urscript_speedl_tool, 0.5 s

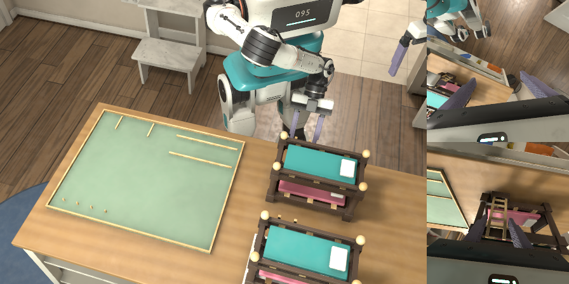R 287 1105 823, -18 79 -59, 96 1 -28, 61. L 614 901 976, 0 100 0, 95 0 31, 128. Base. Camera 1235, 0 80 60, 100 0 0

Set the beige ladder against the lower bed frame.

speedl(in_tool([0.074, 0.003, -0.096, 0.00, 0.00, 0.00]), a=5) # right
rq_move(134) # right
speedl(in_tool([0.000, 0.000, 0.000, 0.00, 0.00, 0.00]), a=5) # left
rq_move(0) # left
set_base([0.000, 0.000, 0.000])
